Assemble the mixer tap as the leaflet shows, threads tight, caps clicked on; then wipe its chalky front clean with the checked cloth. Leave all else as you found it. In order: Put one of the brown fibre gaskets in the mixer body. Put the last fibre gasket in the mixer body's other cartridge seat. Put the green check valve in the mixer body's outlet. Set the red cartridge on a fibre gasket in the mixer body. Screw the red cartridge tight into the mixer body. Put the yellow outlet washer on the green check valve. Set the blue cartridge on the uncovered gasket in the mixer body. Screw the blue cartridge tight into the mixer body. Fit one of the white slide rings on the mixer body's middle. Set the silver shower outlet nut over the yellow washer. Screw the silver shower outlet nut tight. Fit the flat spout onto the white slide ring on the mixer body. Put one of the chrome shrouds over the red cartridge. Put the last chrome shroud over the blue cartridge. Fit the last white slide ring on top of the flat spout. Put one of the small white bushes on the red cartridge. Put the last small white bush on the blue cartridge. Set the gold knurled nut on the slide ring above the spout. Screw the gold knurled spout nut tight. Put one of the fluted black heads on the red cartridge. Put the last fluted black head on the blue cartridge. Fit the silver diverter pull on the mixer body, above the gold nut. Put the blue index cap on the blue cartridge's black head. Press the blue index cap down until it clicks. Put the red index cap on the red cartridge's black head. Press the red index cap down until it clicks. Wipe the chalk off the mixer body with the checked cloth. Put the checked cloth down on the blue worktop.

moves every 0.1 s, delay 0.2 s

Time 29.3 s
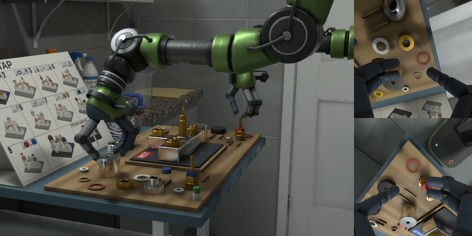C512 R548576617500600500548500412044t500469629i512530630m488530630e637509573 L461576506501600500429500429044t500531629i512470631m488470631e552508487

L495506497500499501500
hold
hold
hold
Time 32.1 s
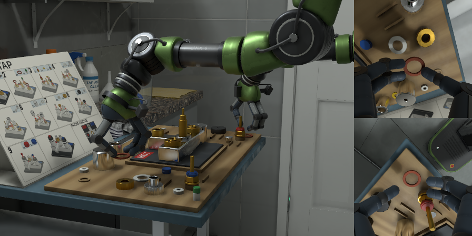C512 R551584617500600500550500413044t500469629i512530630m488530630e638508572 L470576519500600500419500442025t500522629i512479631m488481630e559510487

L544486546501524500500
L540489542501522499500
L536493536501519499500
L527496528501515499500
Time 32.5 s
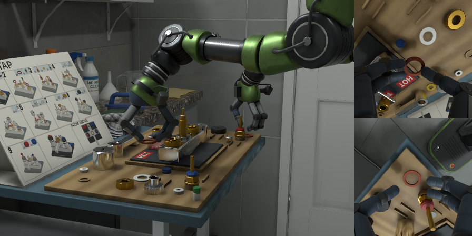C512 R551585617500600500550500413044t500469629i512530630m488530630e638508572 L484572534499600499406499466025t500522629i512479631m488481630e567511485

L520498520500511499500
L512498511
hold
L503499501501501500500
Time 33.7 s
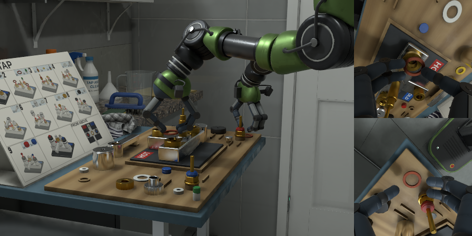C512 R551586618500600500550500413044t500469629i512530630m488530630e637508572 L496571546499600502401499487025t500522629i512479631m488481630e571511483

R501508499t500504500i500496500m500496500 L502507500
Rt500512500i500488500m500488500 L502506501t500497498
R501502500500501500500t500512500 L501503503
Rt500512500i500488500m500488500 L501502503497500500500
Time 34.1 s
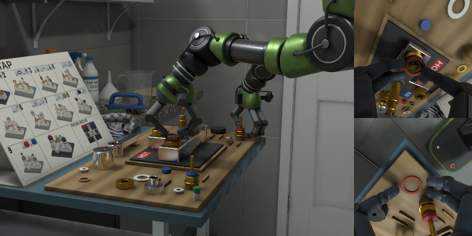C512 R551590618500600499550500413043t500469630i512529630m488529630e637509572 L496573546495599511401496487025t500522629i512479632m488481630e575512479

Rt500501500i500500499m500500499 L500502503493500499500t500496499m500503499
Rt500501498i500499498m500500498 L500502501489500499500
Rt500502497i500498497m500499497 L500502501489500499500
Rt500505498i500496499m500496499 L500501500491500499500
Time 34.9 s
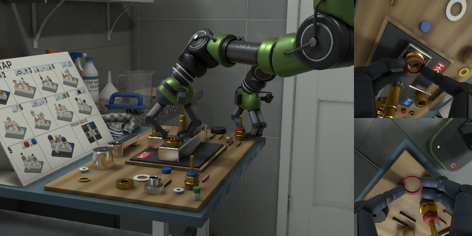C512 R551590618499600499549500413025t500479628i512521631m488520630e636509572 L496575547496600499401496487025t500522629i512479632m488481630e571511484

Rm500496498
R501496499 Lt500497499i500502499m500502499
R501487499 L501500499t500501500i500501500m500501500
R499473498 L501500499500501500500t500502500i500498500m500498500
R496458495 Lt500503500i500497500m500497500
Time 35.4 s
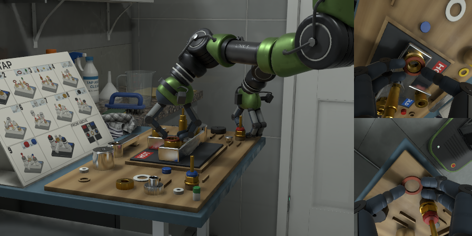C512 R551590618499600499549500413025t500478629i512521631m488520630e636509572 L496575547496600498401496487025t500522629i512479632m488481629e571511484

R489449489500498500500 L501495499t500505500i500495500m500495500
R480446481500497500500 L501485498t500506500i500493499m500494500
R469455471500495500500 L503478489501498500500t500496500i500505499m500503501
R459470462500494500500 L506475473501494500500t500495500i500506499m500504501
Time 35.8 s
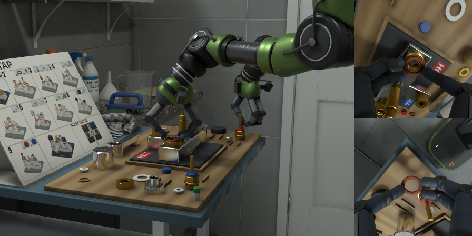C512 R550580617499600500549500413025t500478629i512521631m488520630e638508572 L496575547496600498401496488030t500525629i512477632m488479629e571511484

R451486456500493500500 L509480456501490499500i500506500m500504501
R448496453500492499500 L512489442501488499500t500496500i500504500m500503500
R446501452500492499500 L513497435501486499500t500498499i500502499
R446503451500492500500 L514502432500485499500t500498500i500502500
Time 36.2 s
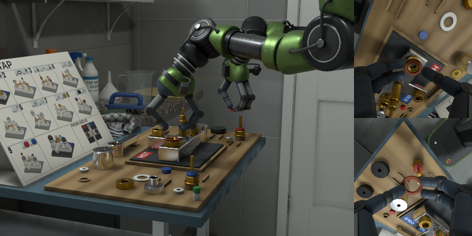C512 R538568607499600500555500416025t500478629i512521631m488520630e633510578 L498568541496600499402496483025t500522629i512480631m488480630e574512480

R449504454499493500500 L514503431500485499500i500502500m500501500
R454504458499493501500 L514503431500485499500t500499501i500501500
R462503466499494500500 L514506432500485499500t500499500i500501500m500502500
R472502474 L514510434500485499500t500499500i500499500m500500501
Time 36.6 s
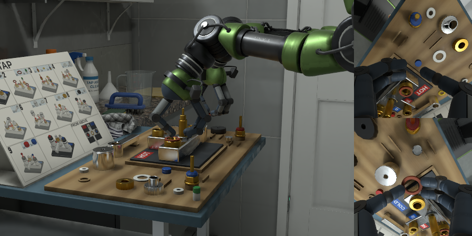C512 R521569591500600501562500421025t500478629i512521631m488520630e618512581 L501567520498600499405498468021t500520629i512482631m488482630e585511470

R482501483500497500500 L513516441500487499500
L511522450500489499500m500499500
L509524462500492499500
R500499500499500501500 L507522473499494500500
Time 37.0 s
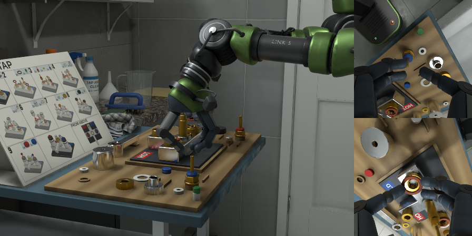C512 R510570582501600500566500425025t500478629i512521631m488520630e607511580 L505570498499600500412500453020t500519629i512482631m488483631e597509466

L505515483499496500500
L503508491
R501499500
Ri500496499m500495498
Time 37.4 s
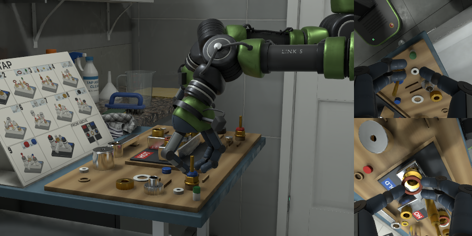C512 R509570581500600500566500425025t500478629i512521631m488520630e606511580 L508577488500600500416500446020t500519629i512482631m488482631e602508467

hold
hold
hold
hold
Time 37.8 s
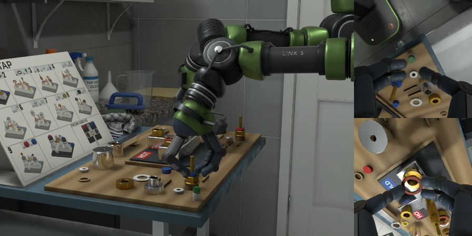C512 R509570581500600500566500425025t500478629i512521631m488520630e606511580 L508578487500600500416500445020t500519629i512482631m488482631e602508468

hold
R501499501
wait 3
R502502500499500503500 L502508498
R503505500498500506500 L503517497500500501500
R504507500497500508500 L504523497
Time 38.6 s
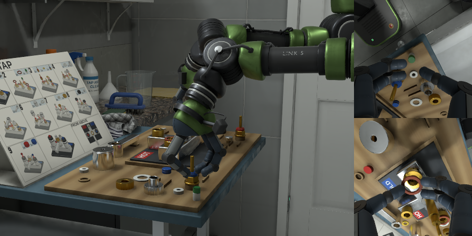C512 R509570581500600500566500425025t500478629i512521631m488520630e606511580 L508578487500600500416500445020t500519629i512482631m488482631e602508468

R505507500496500508500 L503522498t500496500i500504500m500504500
R504507500497500506500 L502517499i500505500m500505500
R503507500498500504500 L501510500t500495500i500505500m500505500
R500506499 L501505500t500495500i500505500m500505500
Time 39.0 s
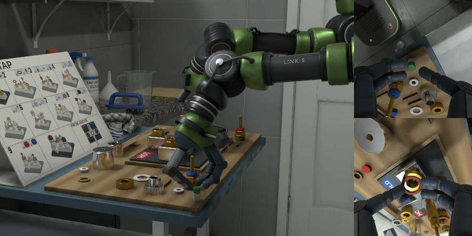C512 R509572581492600496566502425025t500478629i512521631m488520630e610512580 L508585486500600500416500445017t500517629i512483631m488484631e602508468

R499504498 Lt500495500i500505500m500505500
R498502498502500498500 Lt500495500i500505500m500505500
R499501498505500495500 Lt500499500i500501500m500501500
R499501498507500492500 Lt500498498i500502498m500501498
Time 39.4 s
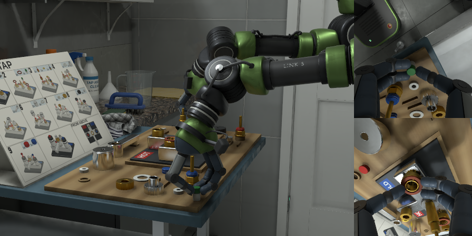C512 R509574581490599495566503425025t500478629i512521631m488520630e612512581 L508587486500600500416500445006t500512629i512488631m488489631e602508468

R500502499508500491500 Lt500496496i500503497m500503497
Lt500495496i500504497
hold
Lt500496498m500504498
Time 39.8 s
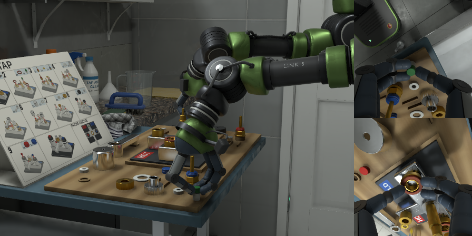C512 R509575581498600502566503425025t500478629i512521631m488520630e607512580 L509587486500600500416500445005t500511628i512489630m488489630e602508468

hold
hold
Ri500497500m500495497
Rt500504499i500498500m500496498 L500498500
R501499500500501500500t500501500i500499500m500499500 L500491501
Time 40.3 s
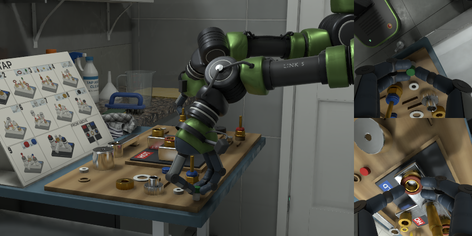C512 R509575581499600504566503425025t500478629i512521631m488520630e606511579 L509587486500600500416500445005t500511628i512489630m488489630e602508468

Rt500499500i500501500m500501500 L500481502
Rt500498500i500502500m500502500 L499468508500501500500
R502498500500501500500t500496500i500504500m500504500 L498458515500502500500
R503490501t500495500i500505500m500505500 L494452527500504500500
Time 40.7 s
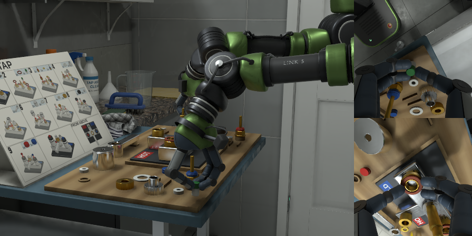C512 R509575581500600504566503425026t500478629i512521631m488520630e606511579 L508584486499600500416499445005t500511628i512489630m488489630e602508468

R506481503 L491452537500506500500
R517476513i500502499m500503500 L488461548500507499500
R531477523499501500500 L486472556500508499500
R545484533 L485483561500509499500
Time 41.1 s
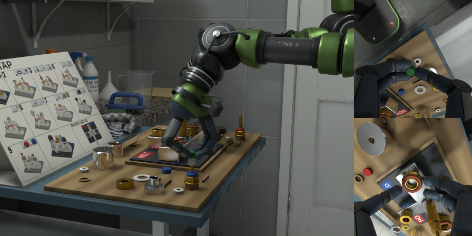C512 R510571581500600504565503424035t500473629i512526631m488525630e606511579 L506569495499600500414499449004t500511628i512489630m488489630e600508466

R553491539498501500500 L484490565501510500500
R557497542498501500500 L483494566501510500500
R557500542 L483495567501510500500t500497499i500504498
R553501538499501500500 L483496566501510500500
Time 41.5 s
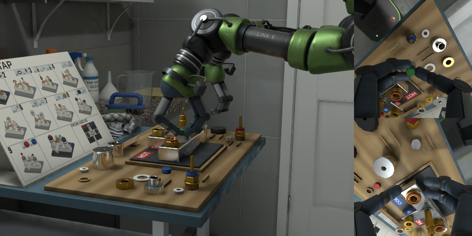C512 R523566591500600502565502424036t500473629i512526631m488526630e619512581 L500564514500600499409499458004t500511628i512489630m488489630e587511469

R546501533499501500500 L483496566501510500500
R536500525 L482496566501510500500
R526500518 L482496566500510500500
R515500510 L482498565500510500500
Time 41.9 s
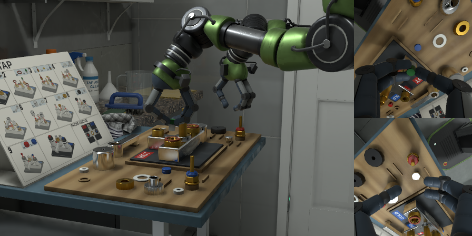C512 R539567604500600500564500423036t500473629i512526631m488526630e635509578 L495563536500600500405500468005t500511628i512489630m488489630e574512479

R508500505 L483502563500509500500
L485507557501508500500
L488511549501507500500
L491511537501506500500
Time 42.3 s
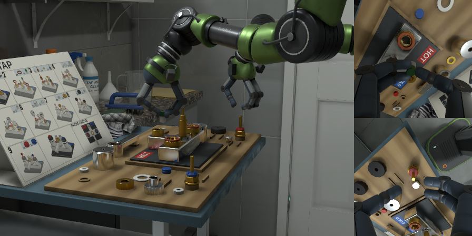C512 R544567607500600500564500423036t500473629i512526631m488526630e640508575 L489563557500600499402500479005t500511628i512489630m488489630e563509493

L494509525501504500500
L497505514
hold
hold
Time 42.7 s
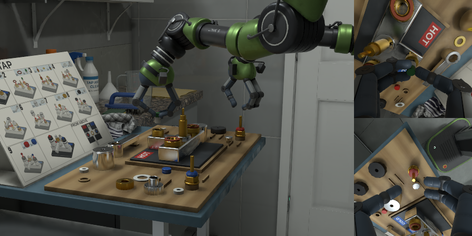C512 R545567608500600500564500423036t500473629i512526631m488526630e640508575 L485566569500600499401500485005t500511628i512489630m488489630e556506503

hold
R500499499
hold
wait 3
R500499498
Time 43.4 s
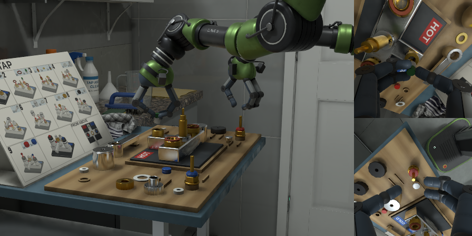C512 R544567607500600500564500423036t500473629i512526631m488526630e640508575 L485567570500600500401500485005t500511628i512489630m488489630e555505504

hold
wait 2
R501508499 L501502499500500498500
R501518499 L501504499499500496500
R502529500 L500506499499500495500
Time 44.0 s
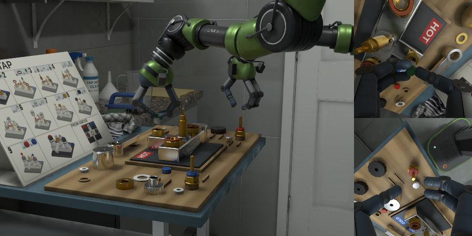C512 R544567607500600500564500423036t500473629i512526631m488526630e640508575 L485567570500600500401500485005t500511628i512489630m488489630e555505504

R502535500499500500500 L500507499499500495500
R502535500 L500508499
R501532499 L501508499
R501527499 L501507499
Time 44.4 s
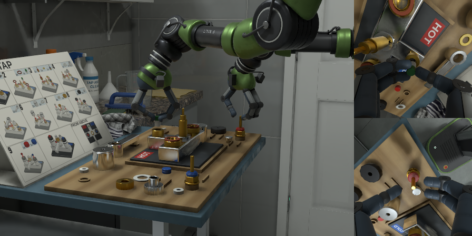C512 R544576607500600500564500423036t500473629i512526631m488526630e639508575 L485569570505600499401505485005t500511628i512489630m488489630e554504506

R501522499t500504500i500496500m500496500 L501506499
R501516499t500512500i500488500m500489500 L501504499
R501510499t500512500i500488500m500489500
Rt500511500i500489500m500489500
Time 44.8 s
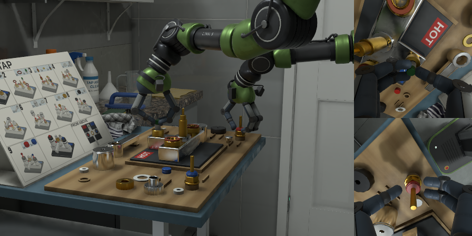C512 R545585607500600499564499423033t500474629i512524631m488524630e638509575 L485571570506600499401506485005t500511628i512489630m488489630e553504506

Rt500500499i500500499m500501500
R501502499t500502497i500498498m500500499
Rt500504496i500497497m500499498
Ri500497498
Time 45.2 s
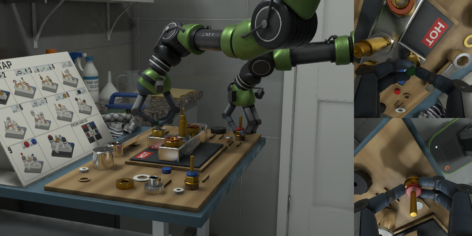C512 R545586607500600499564500423020t500481630i512518631m488518631e637509576 L485572570506600499401506485005t500511628i512489630m488489630e553504506

Rt500505498i500495499m500497499
hold
hold
L500503499
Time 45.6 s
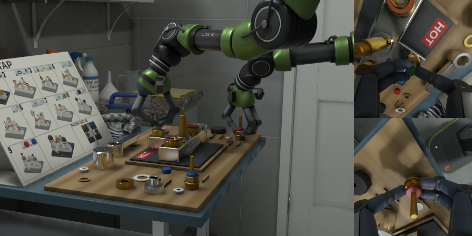C512 R544587607500600499564500423019t500482628i512518630m488518630e637509576 L485572570506600499401506485005t500511628i512489630m488489630e553504506

R501499499 L500507499
R501491499 L500509499
R500480498 L500508499t500498499
R495466492500497500500t500503500i500497499 L501504499500501500500t500499500i500501500m500501500
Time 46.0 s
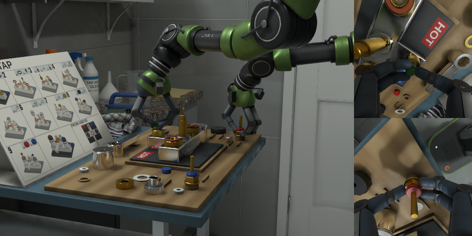C512 R545587607500600499564500423019t500482628i512518630m488518630e637509576 L485573570506600499401506485005t500511628i512489630m488489630e553504506

R488457484500493500500 Lt500501500i500499500m500499500
R477457471500486500500t500503499i500496498 Lt500503501i500498500m500498500
R467462459500481500500t500504498m500497498 L501501499t500504501i500497500m500497500
R461468450500477500500t500505497i500495498 L501492499t500505501i500496500m500496500
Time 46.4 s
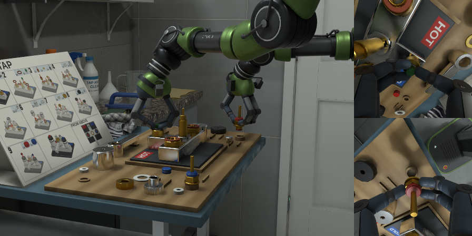C512 R543576604500600499567500426020t500481630i512518631m488518631e639508576 L485574570506600499401506486006t500511628i512488631m488488630e553504507

R458471446500475500500m500496498 L500481496t500506502i500496500m500496500
R457471445500474500500 L495471484t500514502i500489500m500488500
R457471444500474500500 L490466469500498501500t500513501i500489500m500488500
R458471444500474500500t500504498 L485470452500496501500i500491500m500491500
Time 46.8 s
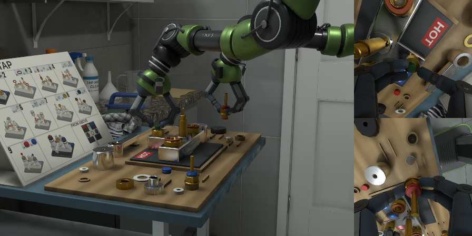C512 R530566590500600500583500444019t500482629i512518631m488518630e633510581 L485571569506600499401506486015t500516629i512484631m488484630e553504506

R458472444499474500500 L481478441500495501500
R457472444499474500500 L478484435500495501500
R457476445499474500500 L477487433500495502500
R459494447499476500500 L477488433500494502500
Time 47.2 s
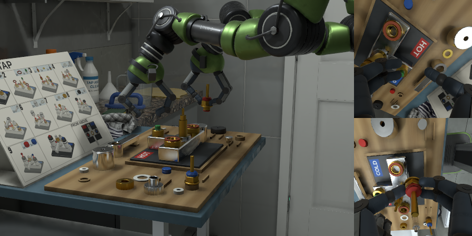C512 R516557572500600501596500470019t500482629i512518631m488518630e619512582 L480562555505600499402505482037t500528629i512474631m488474631e555507499

R462514451499477500500 L478489433500494502500
R468530458500480501500 L477488433499494502500
R473535465500483501500 L477488433499494502500
R480531473499487501500 L477488433499494502500
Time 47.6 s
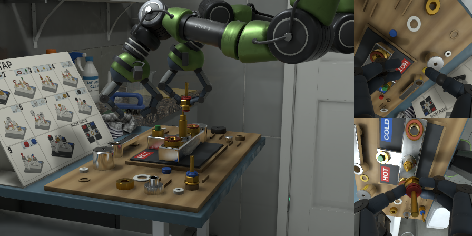C512 R503556555501600500600499497019t500482629i512518631m488518630e604511578 L472559533504600500403504476038t500528629i512473631m488473631e558509490

R486523481499491501500 L478488434500494502500
R492513489 L480489439500495502500
L483490447500496502500
R500501499 L487492459499497502500
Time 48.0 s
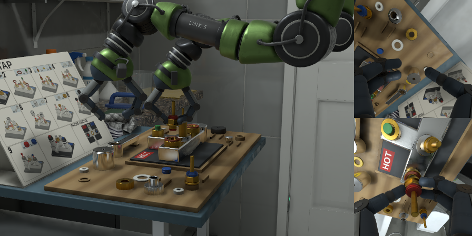C512 R496566547500600500599500512019t500482629i512518631m488517630e596510575 L464555512502600500405502470038t500528629i512473631m488473631e559510485

L491494471
L495496483499498501500
hold
hold
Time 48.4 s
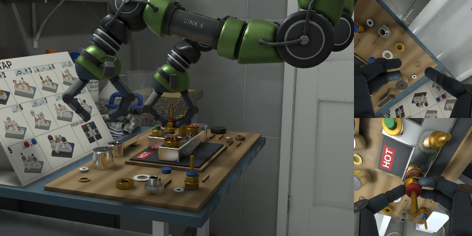C512 R495567546500600500599500513019t500482629i512518631m488517630e595510575 L460553499500600500406500466038t500528629i512473631m488473631e559510482

L501499500500500500500
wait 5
R502500501 L502499501
hold
hold
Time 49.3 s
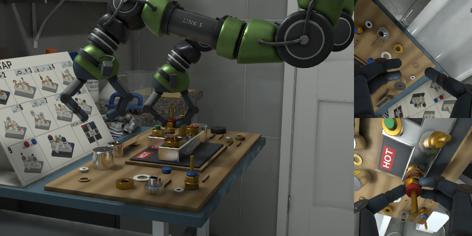C512 R495567546500600500599500512019t500482629i512518631m488517630e595510575 L459553498500600500406500466038t500528629i512473631m488473631e558510482

R501499501 L501499501
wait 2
R502502500500500498500
R503506499500500497500
R503508499500500497500
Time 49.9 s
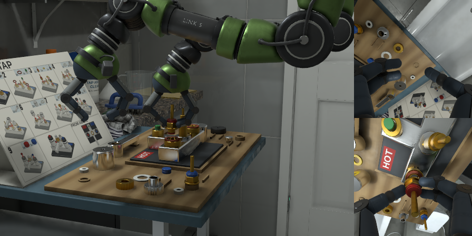C512 R495567546500600500599500512019t500482629i512518631m488517630e595510575 L459553498500600500406500466038t500528629i512473631m488473631e558510482

R503508499
R502507500
R502506500
R501504500
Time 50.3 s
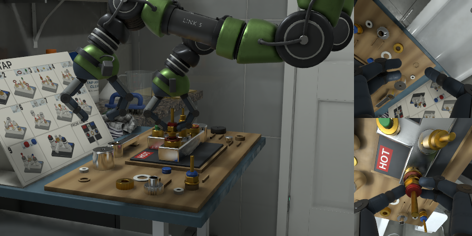C512 R496570546503600500599497512019t500482629i512518631m488517630e594509574 L459553498500600500406500466038t500528629i512473631m488473631e558510482

hold
Rt500503499i500495497m500496497
hold
hold
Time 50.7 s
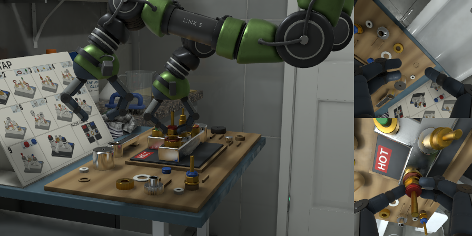C512 R496571546503600500599497512019t500482629i512518631m488517630e594509574 L459553498500600500406500466038t500528629i512473631m488473631e558510482

R502501501t500508497i500493497m500494497
R502503501500501500500t500512493i500490495m500491495
R501503501499507500500t500513493
R501502500499515500500i500489495m500490495
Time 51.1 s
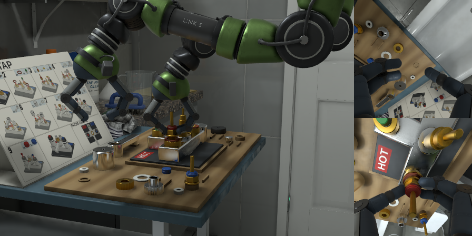C512 R496571546503600500599497512019t500481629i512518630m488517630e594509574 L459553498500600500406500466038t500528629i512473631m488473631e558510482

R501500501500521500500
R501500501500524500500
R501500501500525500500
R501500501500528500500
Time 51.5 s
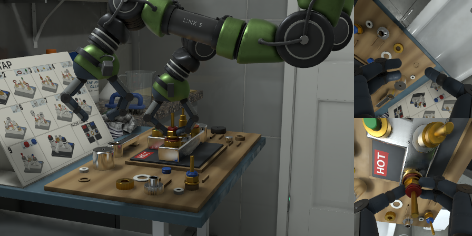C512 R496572546503600499600497497018t500482629i512518630m488517629e594509574 L459553498500600500406500466038t500528629i512473631m488473631e558510482

R501500501501541500500t500510495m500491495
R501500500502555500500t500510496i500490496m500491496
R501500500502567500500t500509496m500492496
R501500500502573500500
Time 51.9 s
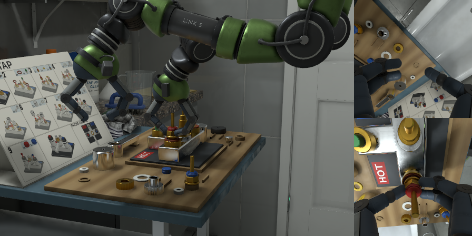C512 R496572546504600498592496462018t500482629i512518630m488517629e591509572 L459553498500600500406500466038t500528629i512473631m488473631e558510482

R501500500503575499500i500491496
R501500500503575499500
R501500500503575498500t500508497m500493497
R501500500503571498500t500506498i500493497m500495498
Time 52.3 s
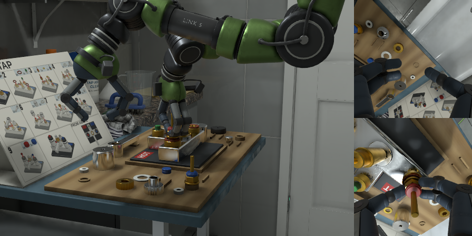C512 R496572546503600497538497407018t500482629i512517630m488517629e582505566 L459553498500600500406500466038t500528629i512473631m488473631e558510482

R502499500503550500500t500502499i500498499m500498499
R503499500503523502500t500499500i500501500m500501500 L501499500
R503500500501486502500t500498499i500502500m500503500
R502500500500457501500t500497499i500504500m500504500
